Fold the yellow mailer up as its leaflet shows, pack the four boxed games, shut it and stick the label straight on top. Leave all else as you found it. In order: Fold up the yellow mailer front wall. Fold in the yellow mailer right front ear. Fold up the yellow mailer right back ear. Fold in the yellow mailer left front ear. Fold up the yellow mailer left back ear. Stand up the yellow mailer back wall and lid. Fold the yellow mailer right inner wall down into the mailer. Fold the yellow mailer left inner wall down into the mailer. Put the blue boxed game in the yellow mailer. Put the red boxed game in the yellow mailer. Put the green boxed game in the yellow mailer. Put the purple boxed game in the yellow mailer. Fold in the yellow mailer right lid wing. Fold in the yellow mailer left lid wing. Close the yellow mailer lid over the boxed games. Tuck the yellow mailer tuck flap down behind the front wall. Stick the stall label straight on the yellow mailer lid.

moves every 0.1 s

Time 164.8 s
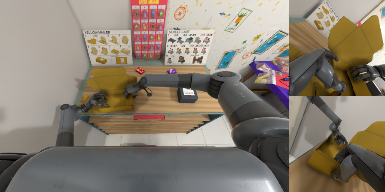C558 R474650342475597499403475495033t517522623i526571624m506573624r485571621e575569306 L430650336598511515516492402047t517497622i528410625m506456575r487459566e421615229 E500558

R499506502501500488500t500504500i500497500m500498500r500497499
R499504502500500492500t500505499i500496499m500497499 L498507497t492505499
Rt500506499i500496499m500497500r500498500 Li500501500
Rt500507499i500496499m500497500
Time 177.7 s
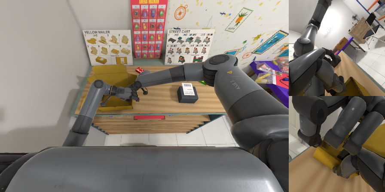C558 R476654342500600500400500494003t516537622i524557624m506558623r486559620e566557310 L484635326551585510415550515029t522488609i526428609m506456575r487460567e421615243 E500558

R518502501r500497499 L455485510496492502500t495506509i501486510
R528502502m500489495 L446500513494491503500t495509514i501483515
R531503502500499500500 L443505515493490503500t497512512i501486512e486493501
R531503501 L443506515494490503500t499516506i501487506
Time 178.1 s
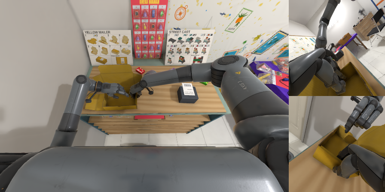C558 R484654343500600500400500494003t516537622i524557624m506558623r486558620e575557309 L465632331547587510412547502046t517496620i528411622m506456575r487460567e414612244 E500558

R532503501499499500500 L444506514494490504500t500515500i501489501
R532503501499499499500e522499492 L448505513495491504500i501490498
R532503501500499499500e518498494 L456505511496492503500
R532503501e520499492 L470504508497495502500
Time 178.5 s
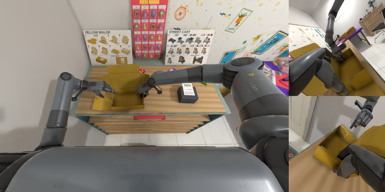C558 R497654344500600500400500493003t516537622i524557624m506558623r486558620e584556306 L441635337542590509411543485068t517512622i529398625m506456575r487460567e408608246 E500558

R532504500499499500500e519503491 L487502504498498502500
R533504501e519502490 L497500501
R533504501499499500500e518501490 L501500500
R532504501
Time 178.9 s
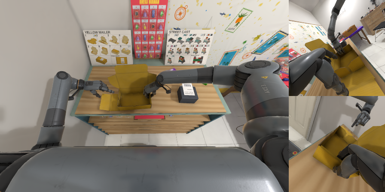C558 R512654345499600500400499491003t516538622i524557624m506558623r486558620e592556302 L435635338540591508411541481069t517512622i529397625m506456575r487460567e407607247 E500558

R532504501499499499500
R527504500
R515504500500499499500
hold
